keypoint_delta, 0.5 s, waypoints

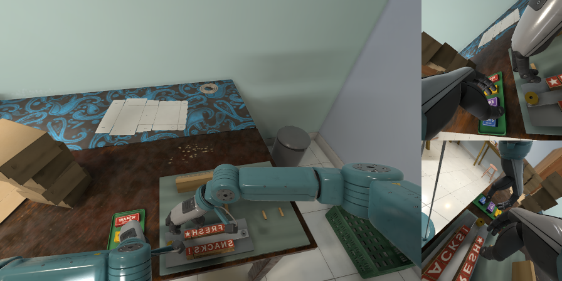R -67 588 219, 0 100 0, -99 0 -11, 39, tips 15 20 124, 24 74 125, 7 74 125. L -183 580 167, 0 100 0, 60 0 -80, 40, tips 15 -19 124, 24 -75 126, 6 -75 125. Base. Camera 1421, 0 72 70, 100 0 0

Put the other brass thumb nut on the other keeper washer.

R615515596506500489497500509t500500500i500500500m500500500 L568522513498501504502501495t500500500i500500500m501501500
